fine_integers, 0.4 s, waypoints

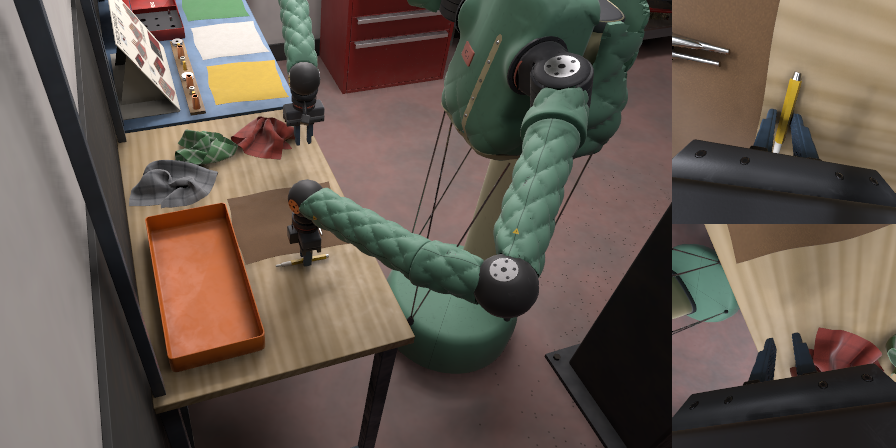R 578 -156 932, 0 0 -100, 100 0 0, 24. L 680 233 867, 0 0 -100, 2 100 0, 22. Base. Camera 967 1176 2011, -25 -65 -72, -95 31 5
57847,-15637,93165,22176,22230,-8,2384,68039,23256,86657,-302,-31381,32,2194,0,0,0

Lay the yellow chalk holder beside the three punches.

57855,-15720,93150,22127,22254,-39,2384,68038,23248,86656,-303,-31391,27,1195,2,-6,5
